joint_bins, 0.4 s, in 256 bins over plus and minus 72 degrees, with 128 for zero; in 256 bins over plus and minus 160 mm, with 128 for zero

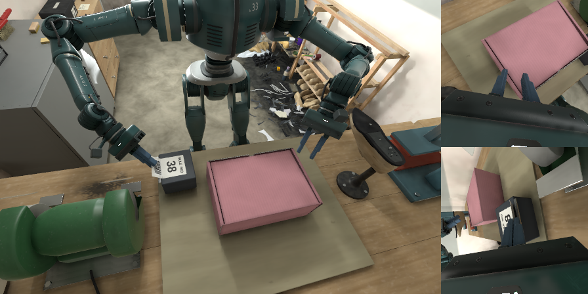R joints 23 84 -45 105 -52 34 -2, 453 -324 114, 48 63 -61, 3 -70 -71, 0. L joints 67 48 -64 105 -108 66 7, 542 148 187, 43 -40 -81, -70 -71 -2, 30. Torso joints 404. Base. Camera 814 -218 663, -56 18 -81, 22 97 7

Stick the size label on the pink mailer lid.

135 135 132 136 123 133 144 0 128 128 128 128 128 128 128 69 128 128 128 128
